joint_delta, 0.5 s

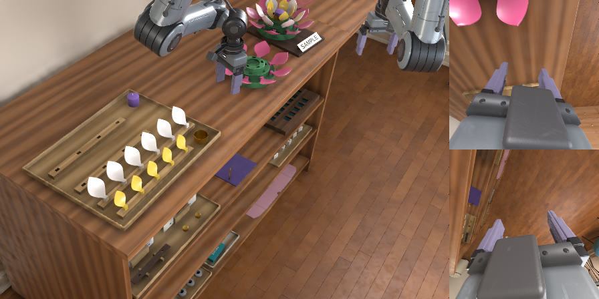R joints -26 -5 10 119 4 -93 -15, 273 -296 176, 0 0 -100, 0 -100 0, 94. L joints -9 29 -33 104 -65 -70 40, 225 182 96, -2 3 -100, -88 -48 0, 67. Torso joints 675. Base. Camera -1084 437 1071, 71 -14 -69, -14 -99 6

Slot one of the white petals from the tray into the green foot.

R499501499500500501501500 L314449758544525511787500 B500500500
